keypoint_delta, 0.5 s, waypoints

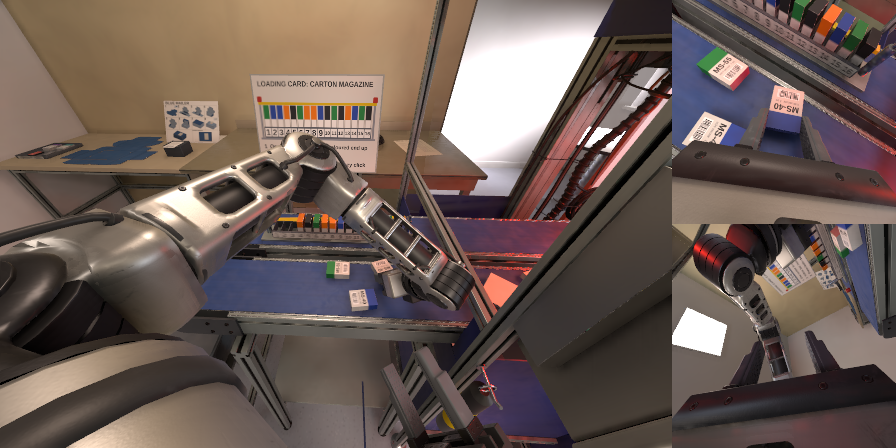R 90 318 111, -41 -26 88, -47 88 4, 57. L 128 439 358, -22 71 67, 95 0 32, 43. Base. Head 36 38. Camera 1373, 0 62 79, 100 0 0

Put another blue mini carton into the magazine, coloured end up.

R500500500 L420396610509556419543566380 B500500500 E500500
